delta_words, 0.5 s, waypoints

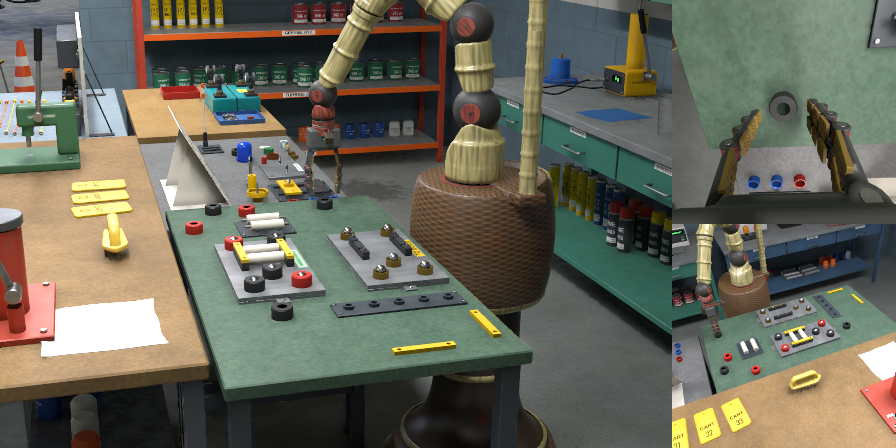R -36 777 2751, 1 100 -1, -97 0 -26, 68. Base. Camera 832, 0 31 95, 100 0 0

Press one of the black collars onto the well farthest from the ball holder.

R right 1 down 31 near 2 tipaway 0 close 14 B500500500
